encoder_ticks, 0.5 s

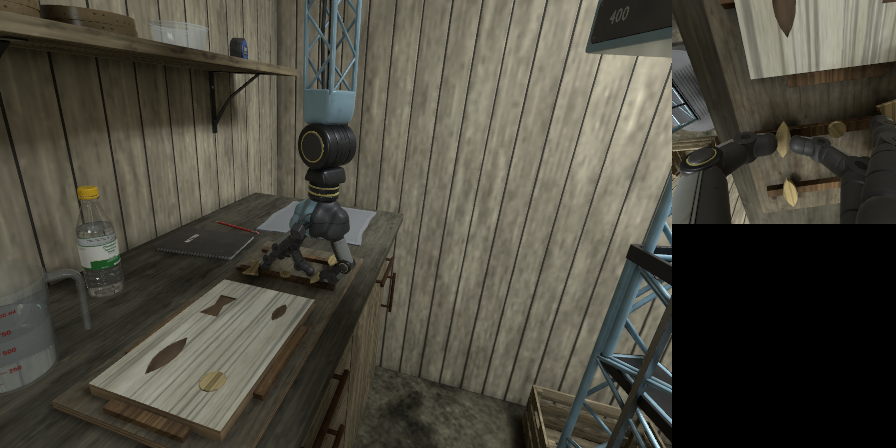R joints 18 73 1 108 19 -3 -13, 575 -169 35, 4 -2 -100, 91 -42 5, 13, tips 0 -20 158, 30 114 165, 0 17 160, -30 114 165. Torso joints 925. Camera 516 498 402, 3 -94 -34, -100 -5 5
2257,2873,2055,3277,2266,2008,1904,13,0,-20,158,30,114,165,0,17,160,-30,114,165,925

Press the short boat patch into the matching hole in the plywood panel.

2194,2814,2048,3312,2274,2033,1917,0,0,-18,157,30,111,167,0,14,159,-30,111,167,925
